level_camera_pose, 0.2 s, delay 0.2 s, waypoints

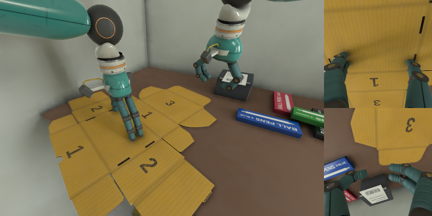R 163 179 404, 6 97 24, -69 -13 71, 44, tips 0 -31 130, 12 30 131, -12 30 131. L -111 253 319, 1 100 1, -59 0 81, 126, tips 0 76 146, 12 -75 146, -12 -75 146. Base. Head 13 34. Camera 1049, 0 56 83, 100 0 0
R541545351506597524431487571044t500500500i500500500m500500500 L472563330501600501441500581126t500500500i500500500m500500500 B500500500 E500500

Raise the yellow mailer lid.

R536560357507597524431487571044 L471568329500600499441500581119t500486504i500511503m500509503 E497500
